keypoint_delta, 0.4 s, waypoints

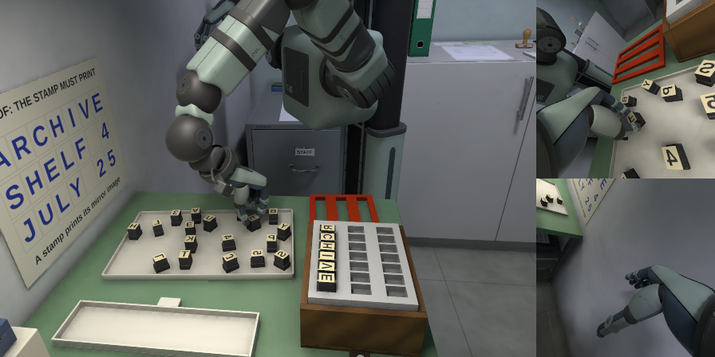R -136 175 1070, 0 100 0, -93 0 -36, 81, tips 13 -10 103, 18 89 104, 3 90 105, -11 90 102. L -47 397 601, -1 100 -1, -79 -1 -62, 7, tips 13 -25 105, 13 -53 105, 6 -36 62, -8 -34 55. Base. Camera 425, -2 47 88, 100 5 0

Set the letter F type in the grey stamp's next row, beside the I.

R500500500 L500495499505500504495500496t501487496i502511497m500500495r500500496 B500500500
